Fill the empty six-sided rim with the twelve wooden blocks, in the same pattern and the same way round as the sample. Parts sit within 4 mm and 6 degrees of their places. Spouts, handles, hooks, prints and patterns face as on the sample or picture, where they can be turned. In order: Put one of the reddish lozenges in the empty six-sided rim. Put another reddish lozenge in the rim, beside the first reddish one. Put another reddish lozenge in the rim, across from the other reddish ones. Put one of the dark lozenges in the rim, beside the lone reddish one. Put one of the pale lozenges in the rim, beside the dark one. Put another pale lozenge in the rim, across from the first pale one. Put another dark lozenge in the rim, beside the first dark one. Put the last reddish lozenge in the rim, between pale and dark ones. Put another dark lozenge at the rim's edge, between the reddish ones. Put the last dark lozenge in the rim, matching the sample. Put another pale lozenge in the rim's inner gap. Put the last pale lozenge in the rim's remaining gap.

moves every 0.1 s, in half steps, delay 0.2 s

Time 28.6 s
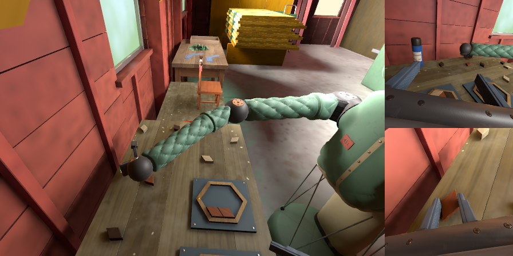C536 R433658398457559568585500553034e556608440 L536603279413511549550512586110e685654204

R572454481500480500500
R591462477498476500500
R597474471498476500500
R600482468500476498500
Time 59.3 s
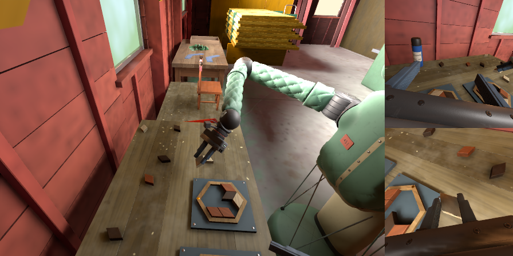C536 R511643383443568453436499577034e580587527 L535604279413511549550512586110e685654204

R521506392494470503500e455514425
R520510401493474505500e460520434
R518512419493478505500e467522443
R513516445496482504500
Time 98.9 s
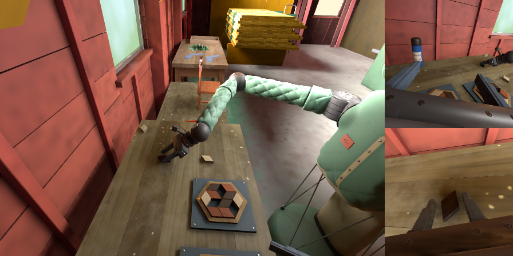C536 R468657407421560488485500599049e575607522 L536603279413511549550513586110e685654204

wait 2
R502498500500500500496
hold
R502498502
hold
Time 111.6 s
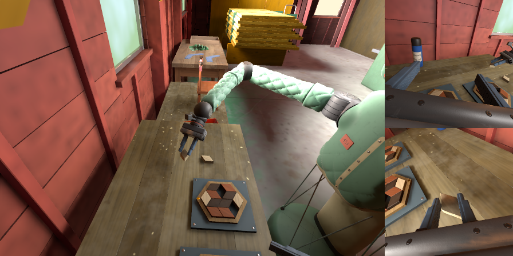C536 R498643395461559429412500548034e588593539 L536603279413511549550512586110e685654204

R574502425498504498500
R574502423498504498500e465506452
R572504425500504500500e463520452
R572504425500504500500e461528448
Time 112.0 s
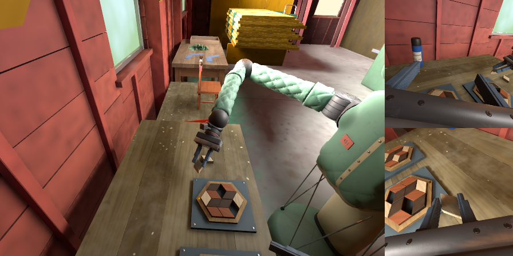C536 R513644379459559430414500551034e582591531 L536603279413511549550512586110e685654204

R567510432500504500500e463530448
R556512443500504500500e467528450
R540512462e475528463
R526514478498502500500e484526478
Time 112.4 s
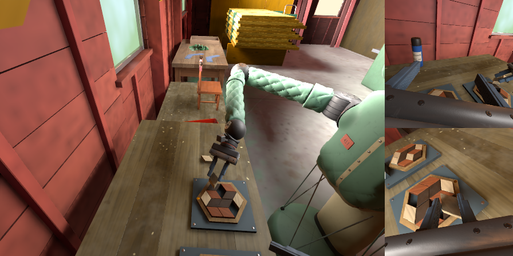C536 R527646363457559432415500553034e576596522 L535604279413511549550512586110e685654204

R511508493
hold
hold
hold
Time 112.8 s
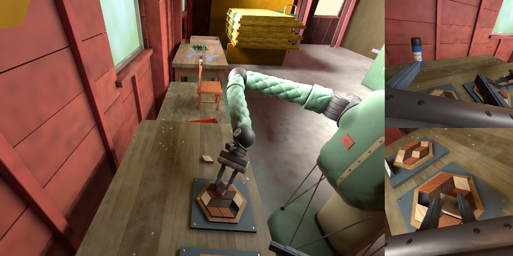C536 R532649359456559432416500554034e574599520 L535603279414511549550513586110e685654204

R502498502
R502502502
R502504502
R502506502
R502508502
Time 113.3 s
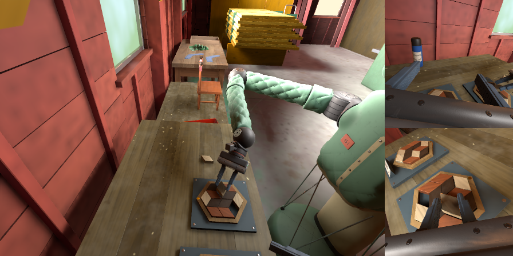C536 R532649359456559432416500554034e574600520 L536603279413511549550512586110e685654204

R502510502
R502508502
R502508502
R502506502
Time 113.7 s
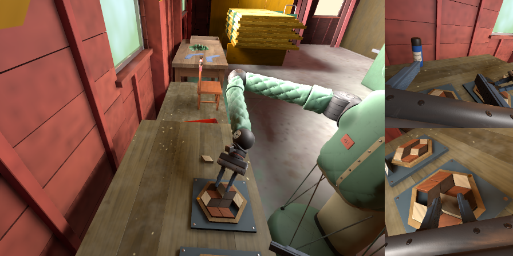C536 R531652359456559432416500554034e574602520 L536603279413511549550513586110e685654204

R502504502
hold
hold
hold
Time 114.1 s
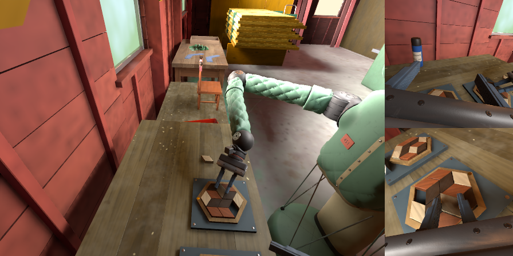C536 R531653359456559432416500554034e574604520 L536603279414511549550513586110e685654204

R502498502500500502510
R502498502500500502507
R502498500500500500500
hold
hold
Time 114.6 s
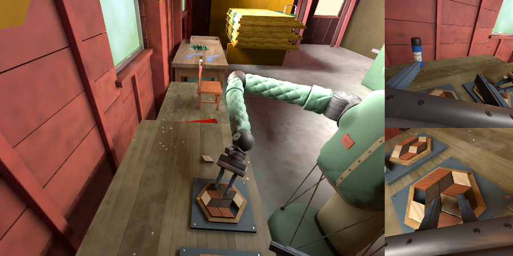C536 R531654359456558432416500554044e574604520 L536603279414511549550513586110e685654204

hold
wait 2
R504480502e497482492
R502466504500502500512
R498464518500512500500
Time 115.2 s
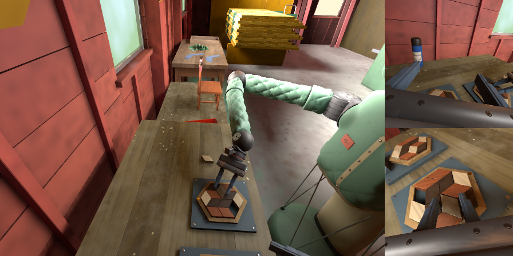C536 R531653359456559432416500554041e574602520 L535603279413511549550513586110e685654204

R495476534500522498500
R491484549500530498500e509508515
R488490559502534498500e509508513
R490494563502536500500e509514513
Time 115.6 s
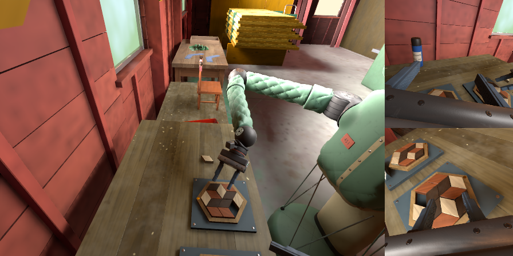C536 R530647363449559437422501563053e575601523 L536603279414511549550513586110e685654204

R488496563500538500500e508514517
R488500563500538498500e507508513
R488500565502538498500e505504509
R487500567502538498500e505506509
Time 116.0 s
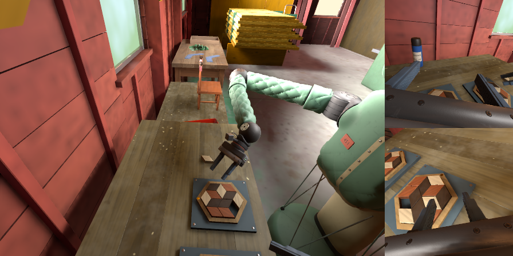C536 R528647376435560453442501581053e578603527 L536603279413511549550513586110e685654204

R489502567500538498500e505508509
R489506567500538498500e503508506
R488506565502538498500e500508502
R488508565502538500500e498508496
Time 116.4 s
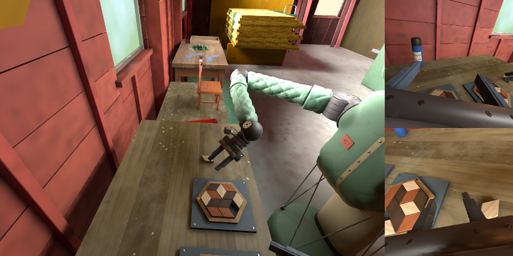C536 R525648390426562473466501594053e580604530 L536603279414511549550512586110e685654204

R490512561502538500500e496510496
R491516555502534498500e495514491
R492518543500530498500e493516491
R497522526500522498500e489518485
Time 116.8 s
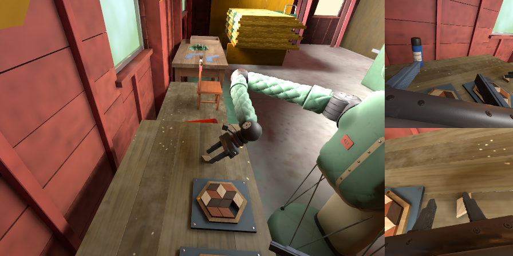C536 R522650403422562495493500600053e580605531 L535604279414511549550512586110e685654204

R501518512500514500500e488514481
hold
R502500502500502500500
hold
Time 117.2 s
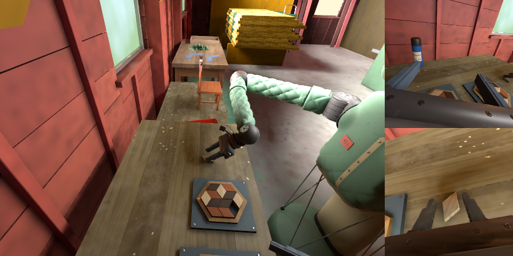C536 R521655408423563506507500600053e579607529 L535603279414511549550512586110e685654204

hold
R500506500
R498512500500498502500
R498510502
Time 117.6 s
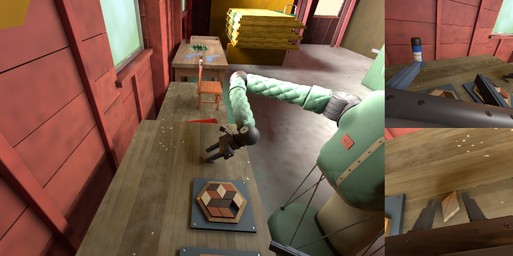C536 R521656408423563506508500600053e579608529 L536603279413511549550513586110e685654204

R500502502
R502500502
R502498502500500500478
R502498502
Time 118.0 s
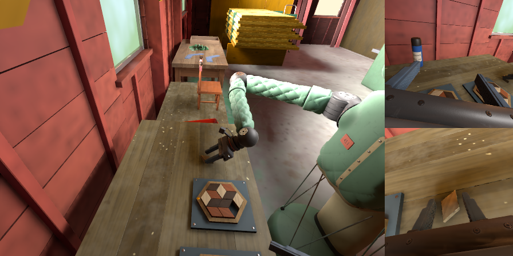C536 R520657407422563505507500600053e579609529 L536603279413511549550513586110e685654204

hold
hold
hold
R502498502500500500496
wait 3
R504478498500498500500
R505458492500494500500
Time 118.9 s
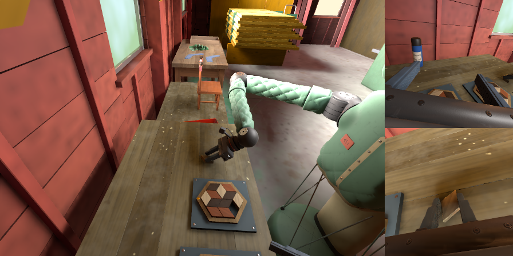C536 R520657408422563505507500600034e579609529 L536603279413511549550512586110e685654204

R508452485500484500500
R510462477500472500500e509476511
R511470469500464500500
R512474463500460500500
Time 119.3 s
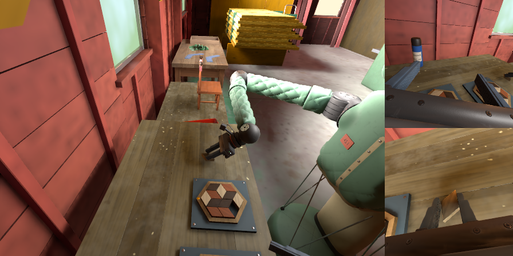C536 R521650405422563499499499600034e580604531 L536603279414511549550512586110e685654204

R514480459498462500500
R514484459498462500500
R514486459500462500500e504494504
R514488459500462500500e502492502
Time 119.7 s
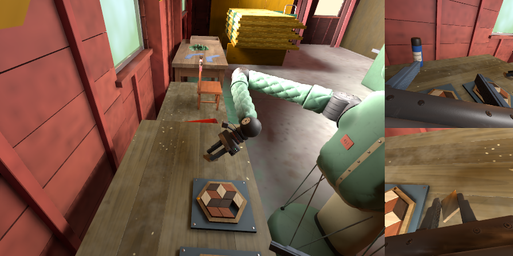C536 R524646397425563478471500596034e583603534 L536603279414511549550513586110e685654204

R516490457498462500500e500492498
R516492457498462500500
R516492457500462500500
R516492457500460500500
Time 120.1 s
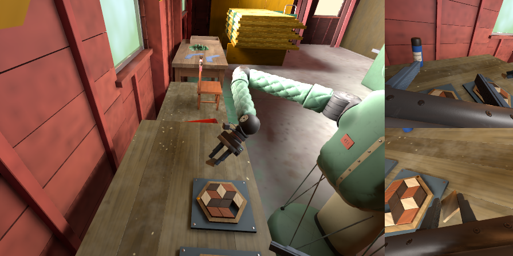C536 R526644387434563458446500584034e583600534 L536603279413511549550513586110e685654204

R516494457500460500500e491486485
R516496457500462500500e489482485
R518496458500462500500e486480477
R518496458498462500500e486480477
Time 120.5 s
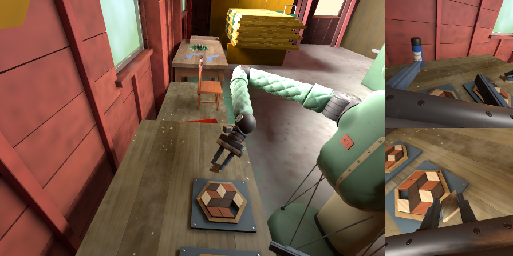C536 R529643378449563442424499566034e582597533 L535603279413511549550513586110e685654204

R516496459498462500500
R516496459500462500500
R518496460500462500500
R518498458500462500500
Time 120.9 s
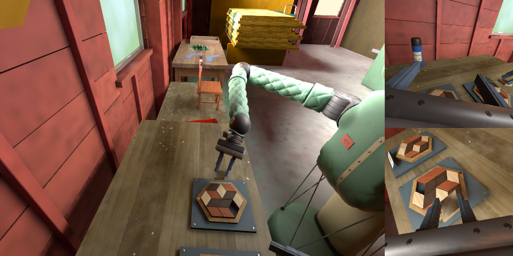C536 R532643368467563430409500542034e580592528 L535604279413511549550512586110e685654204

R516498457500462500500
R516500457500462500500
R518502460500462500500
R518500458500462500500e469558453
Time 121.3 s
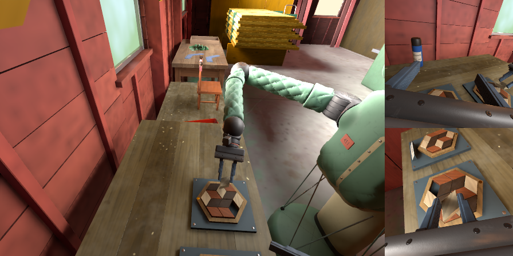C536 R535643359487563424401500516034e575595521 L536604279413511549550512586110e685654204

R518500458498462500500e469562449
R518502458498462500500e467562445
R518506460500460500500
R518506462500462500500
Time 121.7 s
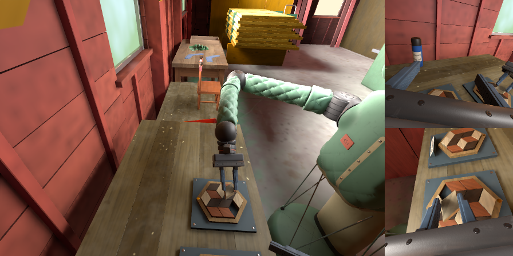C536 R539644350509563423401500488034e569606512 L535603279413511549550513586110e685654204

R515508467498466500500
R513512475498472500500
R509512487500480500500
R507510495500486500500
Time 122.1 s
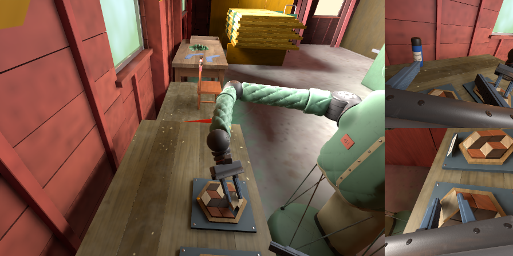C536 R542647342529563428407500462034e565616501 L535604279413511549550512586110e685654204

hold
hold
hold
R502500502
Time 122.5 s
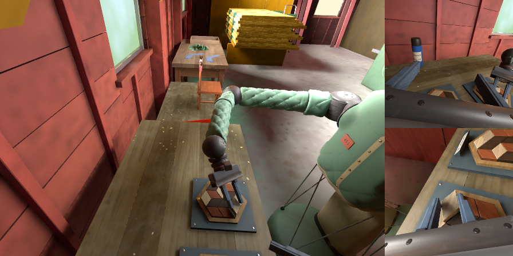C536 R542649340536563431411500455034e564618498 L535603279414511549550513586110e685654204

R500502502
R500506502
R502508502
R502508502
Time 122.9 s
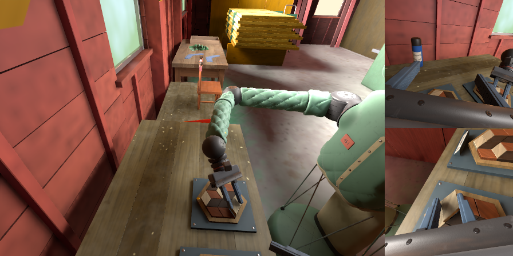C536 R542650340536563431411500455034e564619498 L536603279413511549550513586110e685654204

R502508502
R502510502
R502508502
R502506502
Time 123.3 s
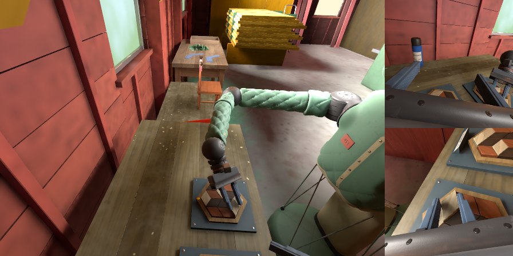C536 R542652340536563431411500455034e564620498 L536603279413511549550513586110e685654204

R502502502
R502500502
hold
hold
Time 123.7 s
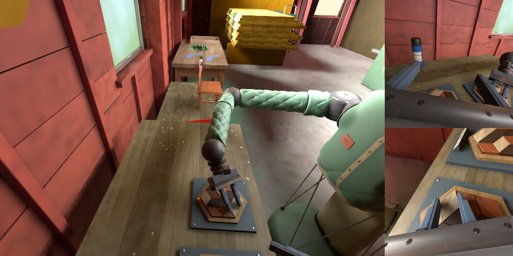C536 R542654340535563430411500455034e564621498 L536603279413511549550513586110e685654204

R502498502502500500510
R502498502502500500507
hold
hold
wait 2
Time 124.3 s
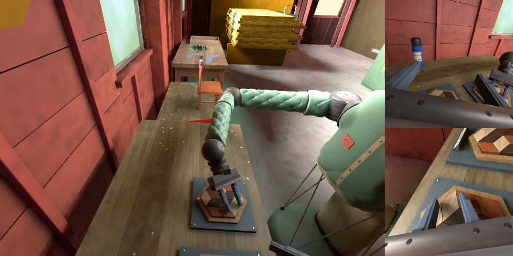C536 R542654341535563431411500455041e564621498 L536603279414511549550513586110e685654204

R502480500
R502462502500500500540
R499444508500500502540e496472496
R494432520498500502540e499468506
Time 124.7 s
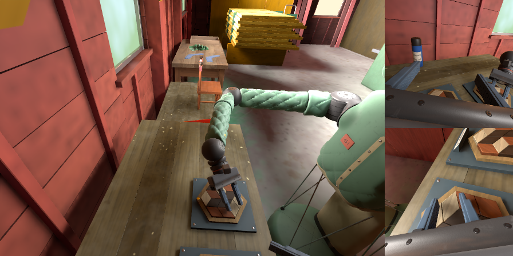C536 R542650340535563431411501455041e564619498 L535604279413511549550512586110e685654204

R484422539498500500540
R477422554500500500531
R470422561
R474436560500500500500
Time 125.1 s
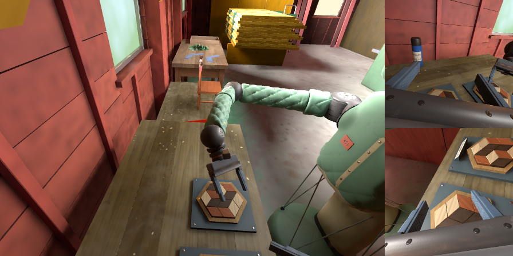C536 R538635348535563431411500455108e565611503 L535604279414511549550512586110e684654204

R479452548
R485466535
R492482519
hold
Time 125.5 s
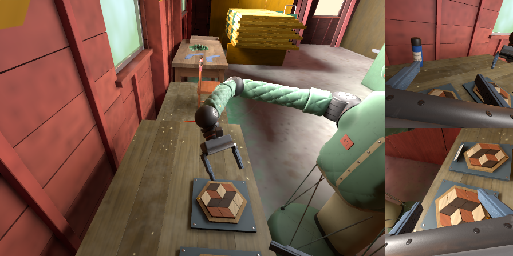C536 R533625357535563431411500455110e568608509 L536603279413511549550513586110e685654204

hold
hold
hold
hold
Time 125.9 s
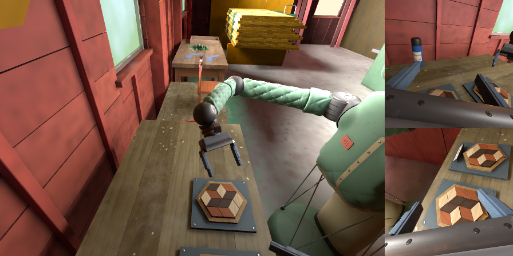C536 R533624358535563431411500455110e568608509 L535604279413511549550512586110e685654204

hold
hold
hold
hold
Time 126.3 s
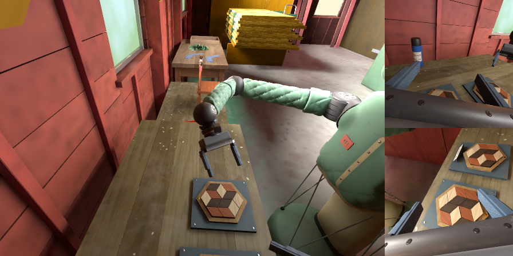C536 R533624358535563431411500455110e568608509 L535603279414511549550513586110e685654204

hold
hold
hold
hold
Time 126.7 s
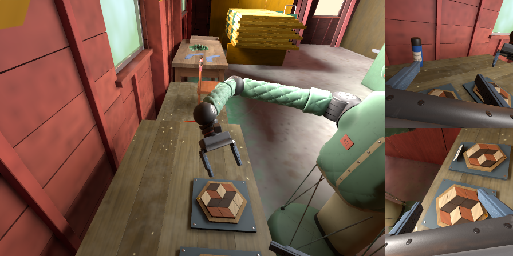C536 R533624358535563431411500455110e568608509 L535603279414511549550513586110e685654204

done
